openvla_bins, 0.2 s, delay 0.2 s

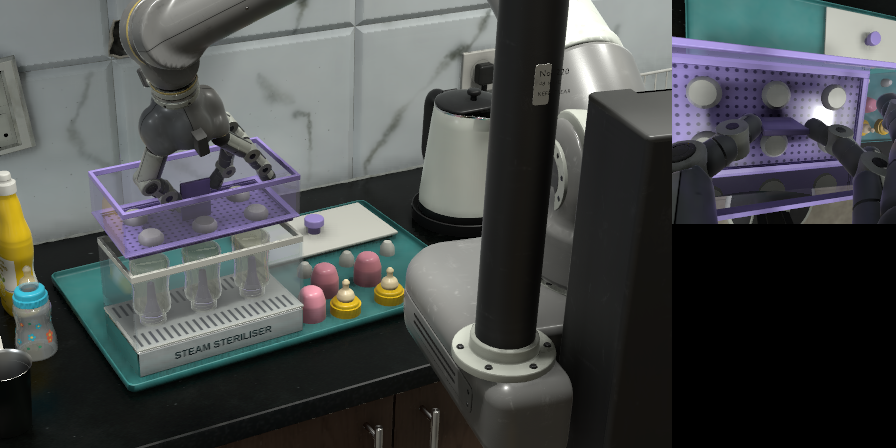R -193 -52 1530, 3 63 78, 85 -42 31, 41, tips 0 -34 176, 30 95 176, 0 30 178, -30 95 176. Base. Camera 874, 1 -90 -44

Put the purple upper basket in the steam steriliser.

128 136 132 126 126 132 43 128 128 128 128 128 128 128 128 128 128 128 128 128 128 128
